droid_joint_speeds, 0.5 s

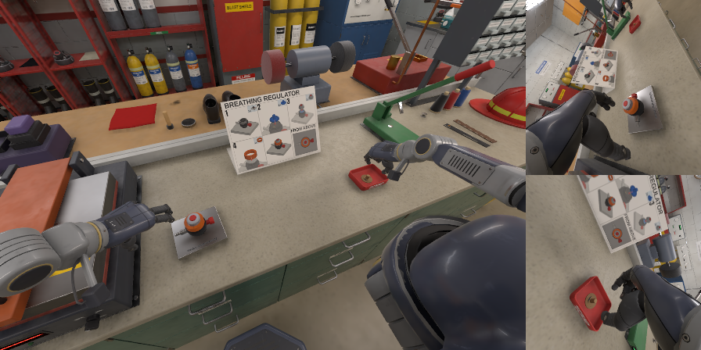R joints 94 90 -109 75 106 -29 -51, 444 -619 124, 11 -37 -92, 96 27 1, 29, tips 15 16 124, 15 77 126, 7 43 72, -10 41 63, -22 40 57. L joints 67 96 -106 122 72 -26 -4, 436 135 183, 34 0 -94, -42 90 -15, 85, tips 15 4 125, 24 -97 125, 6 -96 126, -10 -40 66, -21 -39 60. Torso joints 673. Base. Head -22 47. Camera 107 -31 654, 63 -26 -73, -38 -93 0

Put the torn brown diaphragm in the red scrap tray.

[0.36, 0.23, 0.16, 0.54, 0.05, -0.15, 0.00, 0.69, 0.000, 0.000, 0.000, 0.000, 0.000, 0.000, 0.000, 0.000, 0.000, 0.000, -0.002, 0.004, 0.002, -0.001, 0.002, -0.01, 0.00, 0.00, -0.01, 0.01, 0.00, 0.00, 0.12, 0.000, 0.000, 0.000, 0.000, 0.000, 0.000, 0.000, 0.000, 0.000, 0.000, 0.000, 0.000, 0.000, 0.000, 0.000, -0.001, 0.000, 0.000, 0.000, 0.00, 0.00]
